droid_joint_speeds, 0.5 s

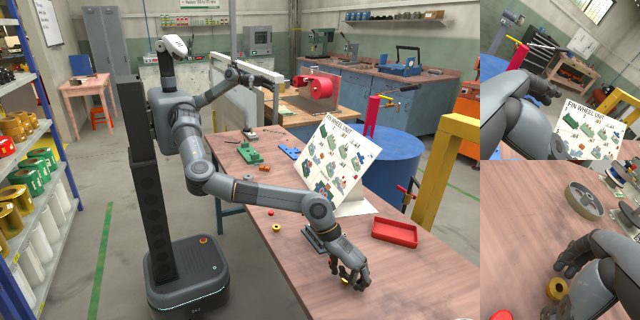R joints -18 70 18 69 50 -54 42, 348 -833 843, 0 1 -100, 44 -90 -1, 49, tips 17 14 123, 27 79 125, 6 80 124, -13 40 67. L joints 32 55 -9 113 -83 47 -125, 512 43 1190, -9 -95 -28, -99 11 -6, 96, tips 17 13 122, 29 -106 123, 6 -107 125, -18 -107 121. Torso joints 604. Base. Camera -116 -1242 1485, 32 84 -44, 93 -37 -3

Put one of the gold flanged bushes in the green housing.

[0.01, 0.00, -0.01, -0.01, -0.02, 0.00, 0.01, 0.49, 0.000, 0.000, 0.000, 0.000, 0.000, 0.000, 0.000, 0.000, 0.000, 0.000, 0.000, 0.000, 0.00, 0.00, 0.00, 0.00, 0.00, 0.00, 0.00, 0.00, 0.000, 0.000, 0.000, 0.000, 0.000, 0.000, 0.000, 0.000, 0.000, 0.000, 0.000, 0.000, 0.000, 0.000, 0.000, 0.000]
